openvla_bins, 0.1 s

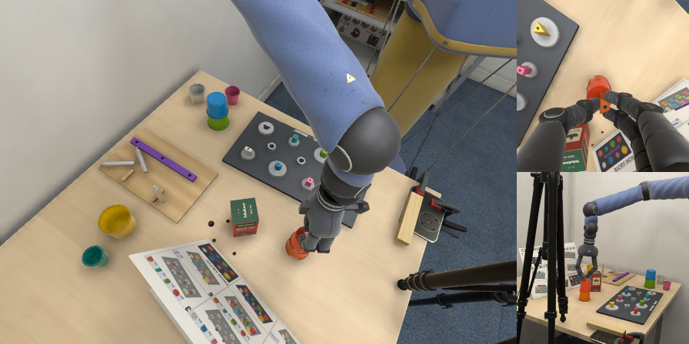R 123 148 657, -7 55 83, -1 84 -55, 2, tips 0 -14 177, 15 11 178, -15 10 179. Base. Camera 783, 7 -49 -87

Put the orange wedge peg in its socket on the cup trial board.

128 128 128 128 128 128 0 128 128 128 128 128 128 128 128 128 128 128 128
